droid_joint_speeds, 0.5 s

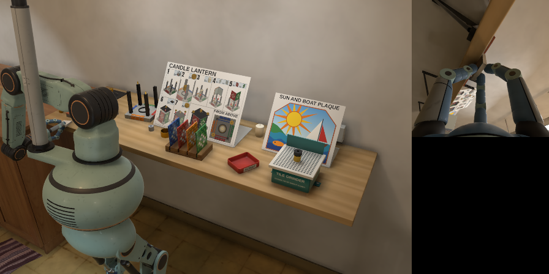R joints -84 80 85 -93 97 166, 242 475 12, 100 -9 0, 0 -1 100, 13, tips 0 -15 147, 14 8 146, -10 7 148. Torso joints 285. Base. Camera -868 -815 848, 78 38 -51, 43 -90 -2

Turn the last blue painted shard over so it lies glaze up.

[0.00, -0.02, 0.02, 0.00, 0.00, 0.00, 1.00, 0.000, 0.022, -0.011, -0.021, -0.014, -0.012, 0.022, -0.016, -0.015, 0.000, 0.000, 0.000, 0.000]
